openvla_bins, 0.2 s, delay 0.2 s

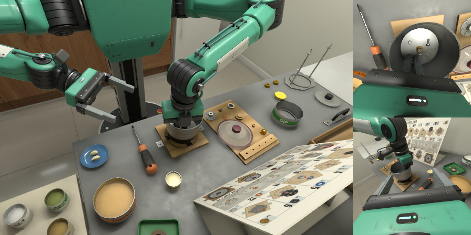R -149 -41 524, 92 38 8, -23 71 -67, 110. L 10 45 620, -6 67 74, 98 -10 17, 8. Base. Camera 550, 6 -67 -74

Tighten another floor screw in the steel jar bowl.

128 128 128 128 128 128 255 128 128 128 123 178 184 0 128 128 128
